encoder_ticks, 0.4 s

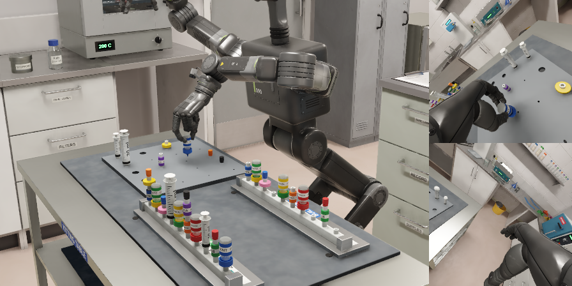R joints 149 65 -79 89 -84 115 -154, 370 -397 1272, 0 0 -100, 100 0 0, 96, tips 15 -12 123, 21 106 124, 4 106 125, -13 107 122, -28 104 102. L joints 119 40 -103 123 67 -82 90, 469 126 951, 1 3 -100, -100 -8 -1, 15, tips 15 -32 124, 24 -62 125, 7 -62 125, -10 -43 56, -22 -42 51. Torso joints 213. Base. Camera 1240 1654 1534, -46 -82 -33, -87 50 -2
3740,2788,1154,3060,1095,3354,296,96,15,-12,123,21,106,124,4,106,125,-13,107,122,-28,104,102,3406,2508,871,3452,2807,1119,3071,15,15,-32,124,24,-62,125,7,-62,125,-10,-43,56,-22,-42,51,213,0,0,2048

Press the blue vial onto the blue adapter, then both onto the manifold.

3739,2789,1154,3061,1095,3353,296,96,15,-12,123,21,106,124,4,106,125,-13,107,122,-28,104,102,3461,2683,894,3473,2868,1124,2902,1,17,-51,118,22,-54,123,6,-51,121,-10,-43,55,-21,-42,51,213,0,0,2048
